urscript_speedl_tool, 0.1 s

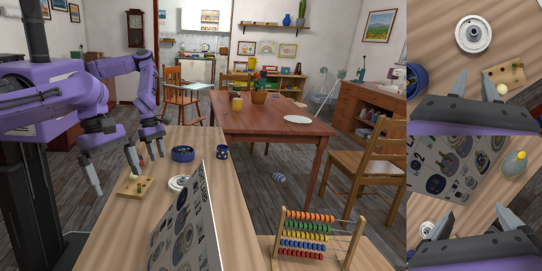R -186 326 516, 31 94 -16, -65 9 -76, 94. L -156 454 896, 26 94 -21, -65 1 -76, 34. Base. Camera 1328, 2 37 93, 100 -5 0

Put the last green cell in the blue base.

speedl(in_tool([0.000, 0.000, 0.000, 0.00, 0.00, 0.00]), a=5) # right
rq_move(0) # right
speedl(in_tool([0.052, 0.240, 0.025, 0.10, 0.07, -0.12]), a=5) # left
rq_move(163) # left
set_base([0.000, 0.000, 0.00])
